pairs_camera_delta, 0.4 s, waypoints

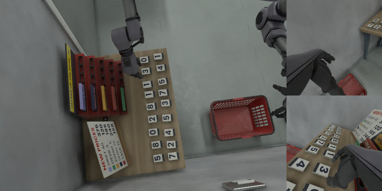R -16 -124 1119, 32 13 94, 4 99 -15, 28, tips 15 17 124, 23 76 126, 5 44 74, -11 40 66, -27 38 60. L 551 20 931, -6 4 100, 3 -100 4, 96, tips 15 12 123, 26 -105 124, 5 -106 125, -16 -106 122, -40 -102 103. Base. Camera 1101, 0 -22 -98

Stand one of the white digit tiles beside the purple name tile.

R: position x=+7 y=-1 z=+12 rotation rx=-0.9 ry=+11.6 rz=+1.1 thumb thumb_x=+0 thumb_y=+0 thumb_z=+0 index index_x=+0 index_y=+1 index_z=+0 middle middle_x=+0 middle_y=-1 middle_z=+0 ring ring_x=+0 ring_y=+0 ring_z=+0 little little_x=+0 little_y=+0 little_z=+0 | L: position x=+1 y=+0 z=+0 rotation rx=+0.0 ry=+0.1 rz=+0.0
